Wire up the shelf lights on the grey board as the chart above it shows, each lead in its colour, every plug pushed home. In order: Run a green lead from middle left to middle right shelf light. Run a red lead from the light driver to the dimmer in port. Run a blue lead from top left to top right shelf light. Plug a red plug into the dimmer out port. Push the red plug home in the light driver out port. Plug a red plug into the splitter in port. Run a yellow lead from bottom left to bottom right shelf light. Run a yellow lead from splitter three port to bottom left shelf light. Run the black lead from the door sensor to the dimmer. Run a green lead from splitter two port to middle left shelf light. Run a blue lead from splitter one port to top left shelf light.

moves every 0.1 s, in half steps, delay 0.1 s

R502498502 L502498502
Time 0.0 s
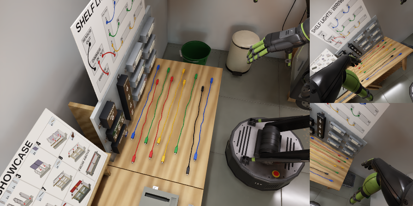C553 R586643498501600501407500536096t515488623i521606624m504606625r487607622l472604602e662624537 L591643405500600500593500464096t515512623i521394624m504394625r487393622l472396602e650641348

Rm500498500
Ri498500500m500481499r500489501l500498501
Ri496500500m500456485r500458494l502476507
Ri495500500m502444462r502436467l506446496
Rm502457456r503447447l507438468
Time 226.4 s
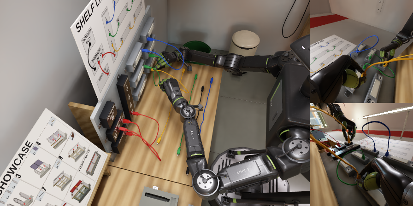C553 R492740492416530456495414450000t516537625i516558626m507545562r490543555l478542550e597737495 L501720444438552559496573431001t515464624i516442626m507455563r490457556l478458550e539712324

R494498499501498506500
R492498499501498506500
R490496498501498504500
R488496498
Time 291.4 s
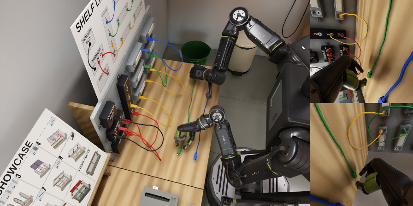C553 R551755493520569569404500528010t515529624i515564626m506544574r490540566l479539559e594676508 L521755383469570436590500456010t515471624i515436626m506456575r490460566l479461560e584766352

hold
R501498496
R499498494 L501498494
R499496494
hold
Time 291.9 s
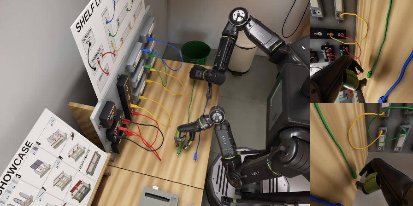C553 R551755492520569569404500528010t515529624i515564626m506544574r490540566l479539559e594676508 L521755383469571436590500456010t515471624i515436626m506456575r490460566l479461560e584766351

L500498498
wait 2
R498500500 L499502496500502500500
R496506501498498500500e505512507 L497506495500504500500
R491510503496496497500e508520511 L495512495500504498500
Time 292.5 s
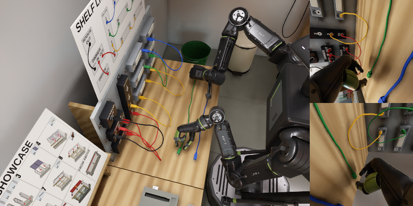C553 R550755493520570569404500528010t515529624i515564626m506544574r490540566l479539559e594677508 L521755382468570437589499455010t515471624i515436626m506456575r490460566l479461560e584766350

R491514505e506522511 L495518495500504498500
R495516503498498500500e505524509 L497518495
R498516500e503524507 L499518496
R500512498e501520504 L502514498
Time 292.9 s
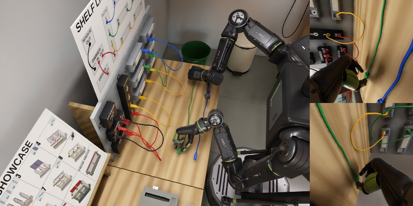C553 R549759494520571568404502526010t515529624i515564626m506544574r490540566l479539559e595682510 L519759382468571437588499453010t515471624i515436626m506456575r490460566l479461560e586767347

R502510498e501518504 L502510498
Re503514505
hold
hold
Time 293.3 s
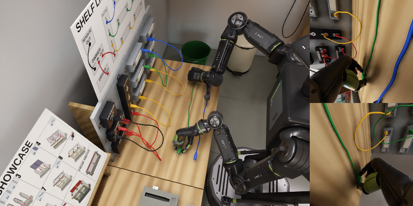C553 R549761494519571568403502526009t515529624i515564626m506544574r490540566l479539559e595685511 L519761382467571437588499453010t515471624i515436626m506456575r490460566l479461560e587767347

hold
Rt501504500i501494500 Lt500495500i500506500
hold
Ri501493500 Li501506500
Rt500503500i501492499 Lt500496500i501507499
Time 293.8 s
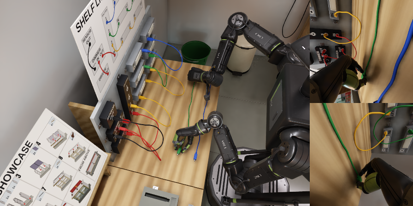C553 R548761493519571568403501526005t515532624i515561626m506544574r490540566l479539559e595685511 L519761382467571437588499453004t515467624i515440626m506456575r490460566l479461560e587767347

Rt500503500i501492499 Lt500496500i501507499
R502500498t499500500i501495499 Lt500499500i500504499
Rt501512496i503485494m500500498r500500499l500500499 Lt501486495i502515494m500500498r500500498l500500498
Rt503524490i505474488m500500497r500500497l500500497 Lt503476490i505524489m500500497r500500497l501500497
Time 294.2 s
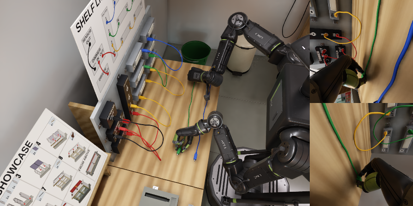C553 R548761494519571568403501526003t515532624i516558626m506544574r490540566l479539559e595685511 L519761382467571437588499453003t515467625i516442626m506456575r490460566l479461560e587767347

Rt504532485i506469483m500500497l501500497 L500500498t502480492i503519492
Rt504530486m500500497r500500497 Lt502486495i503513495m500500497r500500497l501499497
Rt504530486i506469483m500500497r500500497l501501498 Li503514495m500500497r500500497
Rm500500497l501501498 Lt502482494i503517493m500500497l501500498
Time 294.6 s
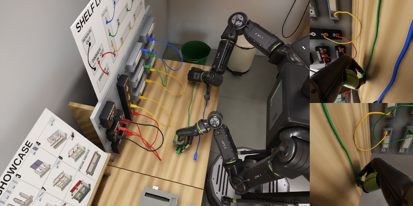C553 R548761494519571568403501526000t515535623i516556626m506544570r490540563l479539556e595685511 L519761382467571437588499453001t515466624i516443625m506456571r490460563l479460556e587767347

Rm500500497r500500497l500500498 L502500498500502500500t502479492i503520491m500500497r500500497l500500498
Rm500500497r500500497l500500498 Lt503476490i504523489m500500497l500500498
Lt503479492i503521491m500500497r500500497l500500498
Rm500500497r500501497l500501498 L502506500t505476490i501524488m500500497r500499497l500499498
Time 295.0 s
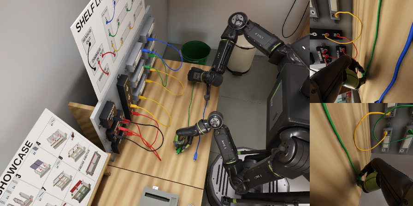C553 R548761493519571568403501526000t515535624i516556626m506544567r490540559l479540554e595685511 L519761382466571438588499452000t513465623i519444625m506456567r490460560l479460554e587767347

Lt507475490m500500497l500499498
Lt506482493i503517493m500500497
R502498498m500501498r499501499l500501499 L500498498t506478491i504520491m500499498r499499499l500499499
R503490496 L502488498t506475489i505523489
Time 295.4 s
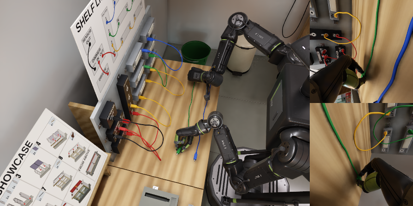C553 R548761493519571568403501526000t515535624i516556626m506544564r491541557l479541552e595685511 L519761382467571438588499452001t514466624i516444625m507456564r490459557l478459552e587767347

R503476494502500500500 L506474501502500502500t505472488i505526487r500499499
R508454489506500503500t503522491i504476489r500501499l500501499 L514454500503502507500t504480492i504518492m500500499r500499499l500499499
R515438482509496506500t502514496i502484494m500500499 L520436499505506509500t503486495i502512495
R513432468513488508500t502513496i502485494r500501499e495466491 L522428502504514511500i500513495r500498499
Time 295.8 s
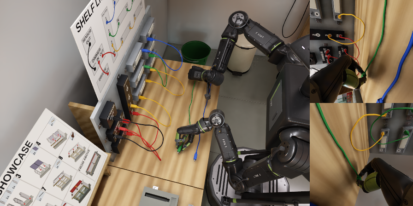C553 R550754492518569570403499526001t515535624i516557626m506545563r490542556l478542551e596681511 L521754382464571439587502451001t515465624i520444626m507455563r490458556l478458551e585766349

R506436452513480506500t503515495i503483493r500501499e483464479 L517428509506520513500t504487496i498514494
R491444432510472504500t503519493i503480492r500501500e474466472 L501434516507524509500i501514495
R477452417506466503500t503517494i503483493e469470465 L490440525506528503500
R470456412502464502500t502514495i503485494e470470463 L483442528506530501500
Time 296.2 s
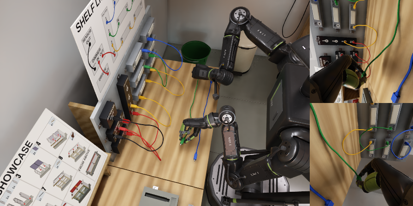C553 R549742483504565576401494511001t516534624i516556626m506545562r490543555l478542551e593675507 L523741385451570448579510440001t517465624i516443625m507455562r490457555l478458550e581764350

R470456410502464502500e471470463 L483442528508532501500t501485495i502515494
R472456410502464502500e475470464 L483440528508532501500t501482493i503518492
R471456412500462502500t502515495i502486495e481472467 L483442528506530501500t502479492i504522491e457468517
R469456416500462502500e488472472 L484444526506530501500t503476490i505524489e448462498
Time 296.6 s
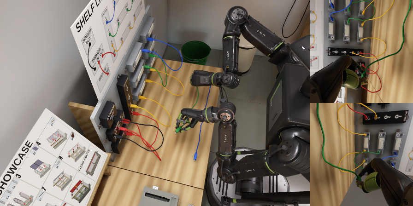C553 R542733463482563575402492483002t516534624i517556626m506545562r490543556l478542551e587669498 L518728392440572464563514423001t517465624i516443625m507455562r490457555l478458550e572759356

R470462424500464502500t503517495i502484494e493476479 L485448520506530501500t503473488i505527487e443462479
R471470439497464504500t503519493i503481492 L489458506506530503500t503470486i506529485e453470464
R471476455493464503500t503522491i504477490 L495466495508532503500e467480452
R473480469491464505500t503525490i504474488 L500474488508532503500e477486442
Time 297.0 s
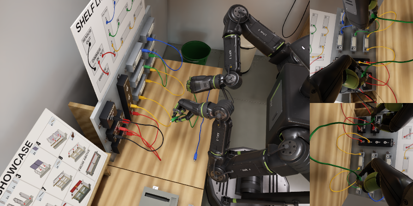C553 R533725445458564565412490453001t516534624i518557626m506545562r490543556l478542551e586663495 L514717397432572484540519410000t517465624i516443625m507455562r490457555l478458550e559750350

R473484477491464505500t504527488i504471485 L501478482506532503500e484488435
R471488481491464505500t504530486i506469483 L499480480506532503500e490490436
R468488483491464505500i506469484 L499480480506532503500e496494449
R470488483491462505500 L499482480506530503500
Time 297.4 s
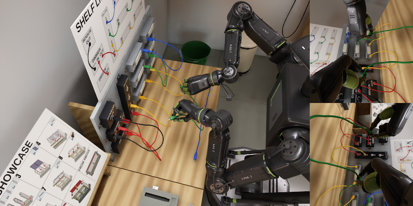C553 R526722439441566547428484432001t516535624i516556626m506545562r490543556l478542551e592665502 L514712394429570505517524404000t517464624i516443625m507455562r490457555l478458550e557748337

R470488483491464505500 L499482480506530503500
R468490485491466505500 L497482483504530503500
R459488489491468503500 L488484488504528503500t502474489i505527487
R445486501492472501500 L472488496504524499500t503471486i506530484
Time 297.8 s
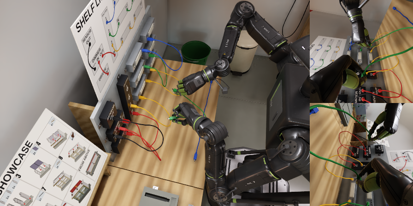C553 R518719434429566525449478417000t516535624i516557626m506545562r490543556l478542551e596668507 L513708391431568523494527404000t517464624i516443625m507455562r490457555l478458550e556747331

R433486514494476499500e499488494 L457492503501520496500
R424486522496478499500e489474480 L445494514499516496500t503474488i505527486
R417484525498482500500 L441496517499514494500t503471486i506530484
R419484524498484498500 L441498517499512494500
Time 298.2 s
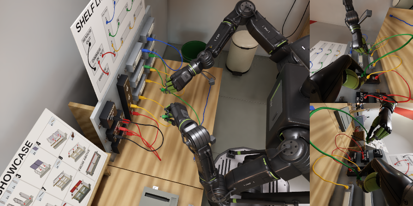C553 R502717436427568510465476410000t516535624i516557626m506545562r490543556l478542551e594663503 L502707393437570534481528406000t516464623i516443625m507455562r490457555l478458550e552741332

R428484521498484498500 L447498514499510496500t503471487
R449484514498488500500 L462496510500508498500e483480520
R470490509498494502500 L479496507500504498500
R489494506t504526489i505472486 L493496505500502500500t502475489i505526487
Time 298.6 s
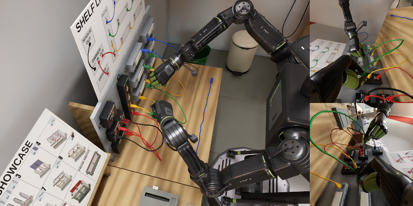C553 R487714440427569502474475407000t516535624i516557626m506545562r490543556l478542551e589657494 L492707396442572538476529408000t516464624i516443625m507455562r490457555l478458550e548736336

R500496502500498500500t503518493i503480491r500500499 Lt501483493i503519492
Rt502513496i502485494 Lt500488496i502514495
Ri499484494
Rt505513496i494484493 Lt501487496
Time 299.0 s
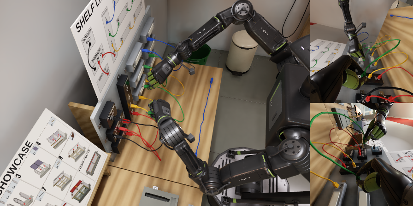C553 R486714440427569501475475407000t514535624i522556626m506545562r490543555l478542550e589657493 L491706396442572538475529408001t516465624i516443625m507455562r490457555l478458550e547736336

Rt507514495i500485494
R504500503
R504500503 L504498503
Rt500515495i502486495
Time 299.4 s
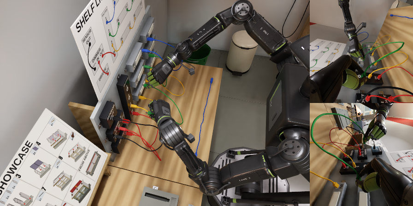C553 R486714440427569501475475407002t519534624i516556626m506545562r490543555l478542550e589657494 L491706396442572538475529408002t515466624i516443625m507455562r490457555l478458550e547736336

R502498500 L502498500
hold
hold
hold
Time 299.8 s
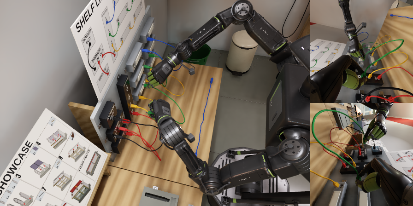C553 R486714441427568501475475407002t518534624i516557626m506545562r490543555l478542550e589657494 L491707396442572538475529408002t515466624i516443625m507455562r490457555l478458550e548736336

hold
hold
hold
Rt499514495i503485494
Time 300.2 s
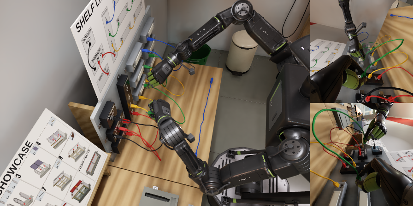C553 R486715441427568501475475407002t518534624i516557626m506545562r490543555l478542550e589657494 L491707396442572538475529408002t515466624i516443625m507455562r490457555l478458550e547736336

hold
hold
R500498502
R495496503500498502500
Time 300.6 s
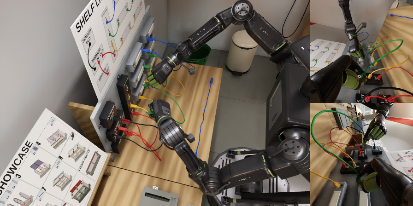C553 R486714441427568501475475407002t516534624i517557626m506545562r490543555l478542550e589657494 L491707396442572538475529408002t515466624i516443625m507455562r490457555l478458550e547736336

R489496506501494504500
R487496508501494504500
R487498506502494502500
R487498504500494502500
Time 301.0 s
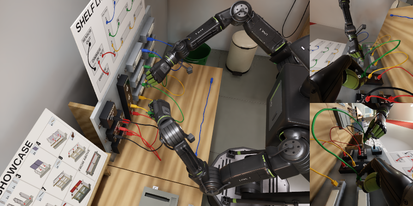C553 R483714442426567499479475406002t516534624i517557626m506545562r490543555l478542550e587658492 L491707396442572538475529408002t515466624i516443625m507455562r490457555l478458550e547736336

R491496505
R493496503
R495496503
R495498503
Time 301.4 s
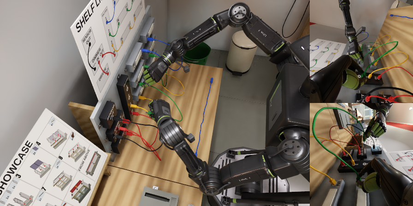C553 R480714442425566497481474405002t516534624i517557626m506545562r490543555l478542550e585659491 L491707396442572538475529408002t515466624i516443625m507455562r490457555l478458550e547736336

R497498504502498502500
R497498504
R495498505500496502500
R495498505500496502500t502518494i502482493r500500501
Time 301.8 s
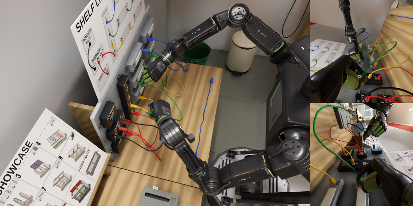C553 R480714443425566497482475405001t516534624i517557626m506545562r490543555l478542550e585660491 L491706396442572538475529408002t515466624i516443625m507455562r490457555l478458550e548736336

R495498505t503521492i503479491
R493496505500498500500t503524490i504476489e494510499
Rt503526489i506473487
Rt502529487i506471485
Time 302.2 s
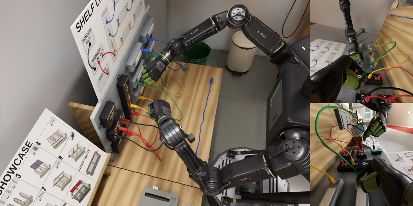C553 R479714443425566494485474404001t518535624i516557626m506545562r490543556l478542550e584661491 L491706396442572538475529408002t515466624i516443625m507455562r490457555l478458550e548736336

Rt502530486i506469484
hold
hold
hold
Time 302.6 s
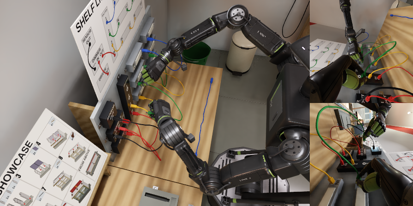C553 R479714443425566494485474404000t518535623i516557626m506545562r490543556l478542550e584661491 L491706396442572538475529408002t515466624i516443625m507455562r490457555l478458550e547736336

hold
hold
R497500506502498502500
R495500507501494504500
R493500507502494502500e493518503
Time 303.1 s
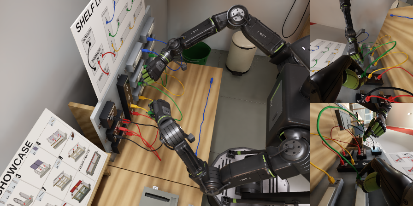C553 R479714443424565492488475404000t518536623i517557626m506545562r490543556l478542550e584662491 L491706396442572538475529408002t515466624i516443625m507455562r490457555l478458550e547736336

R491500509502496502500
R486498510
R484498510t501529487i506468483
R484500510
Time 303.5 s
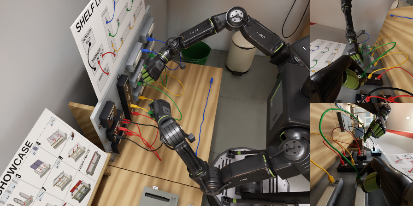C553 R478714444424565490491475404000t519536623i517557626m506545562r490543556l478542550e583664491 L491706396442572538475529408002t515466624i516443625m507455562r490457555l478458550e547736336

R482500511
hold
Rt499528487
hold
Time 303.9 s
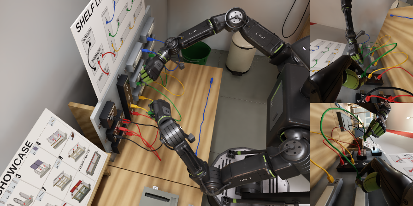C553 R477714444424565490491475404000t519536623i516557626m506545562r490543556l478542550e582665491 L491706396442572538475529408002t515466624i516443625m507455562r490457555l478458550e547736336

hold
hold
hold
hold
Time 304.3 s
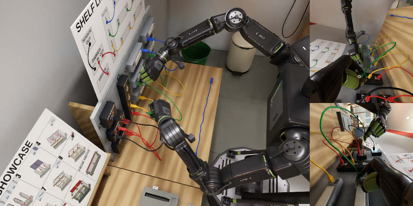C553 R477714444424565490491475404000t519536623i516557626m506545562r490543556l478542550e582665491 L491706396442572538475529408002t515466624i516443625m507455562r490457555l478458550e547736336

Rt497528487
hold
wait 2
Lt502486495i502513495
hold
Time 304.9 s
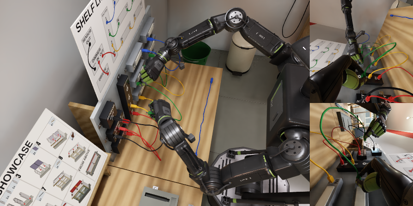C553 R477714444424565490491475404000t519536623i516557626m506545562r490543556l478542551e582665491 L491706396442572538475529408001t515466624i516443625m507455562r490457555l478458550e547736336

R490498511
R495498507
R499500504
R504500499
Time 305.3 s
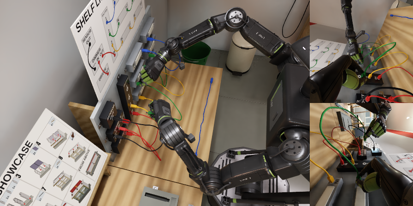C553 R477714443424564491491475404000t518536623i516557626m506545562r490543556l478542550e583664491 L491707396442572538475529408001t515465624i516443625m507455562r490457555l478458550e547736336

R507500497t498517493i504479491
Rt501503499i501496499
Rt501498500i500502500
Rt502497500i500504500
